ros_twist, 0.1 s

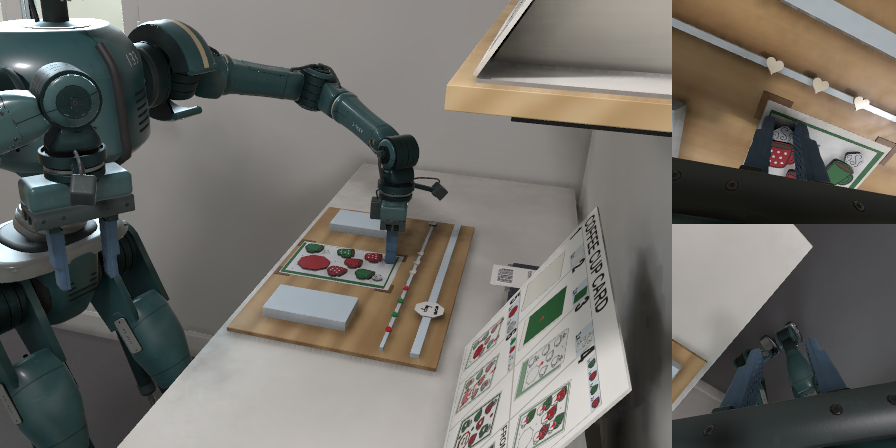R 350 -240 220, -1 0 -100, -34 -94 1, 45. L 446 381 23, 0 0 -100, 42 -91 0, 21. Base. Camera 952 -687 588, -47 79 -39, 85 52 3

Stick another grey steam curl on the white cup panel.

right_twist: {linear: {x: 0.000, y: 0.000, z: 0.000}, angular: {x: 0.00, y: 0.00, z: 0.00}}
right_gripper: {position: 0.045}
left_twist: {linear: {x: 0.000, y: 0.000, z: 0.000}, angular: {x: 0.00, y: 0.00, z: 0.00}}
left_gripper: {position: 0.036}
cmd_vel: {linear: {x: 0.000, y: 0.000}, angular: {z: 0.00}}
